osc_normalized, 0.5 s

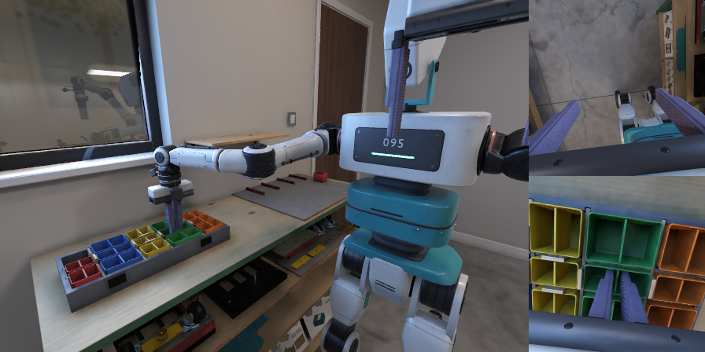R 492 -540 54, 1 0 -100, -100 0 -1, 13. L 414 150 413, 0 0 -100, 0 -100 0, 128. Base. Camera 809 203 443, -68 -68 -26, -70 71 -2

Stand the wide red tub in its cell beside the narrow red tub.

[-0.231, -0.010, 0.289, -0.011, 0.008, 0.000, 0.80, 0.000, 0.000, 0.000, 0.000, 0.000, 0.000, -1.00, 0.000, 0.000, 0.000]
